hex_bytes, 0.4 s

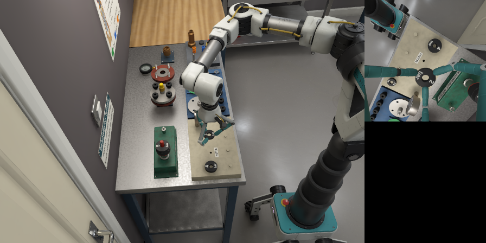R 46 1005 718, 0 100 0, -100 0 -4, 38, tips 0 -24 166, 22 13 167, -23 14 167. Base. Camera 1145, -5 78 63, 100 6 0

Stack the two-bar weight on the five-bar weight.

84EC34789800800800DDB800800800800800800800800800800800800
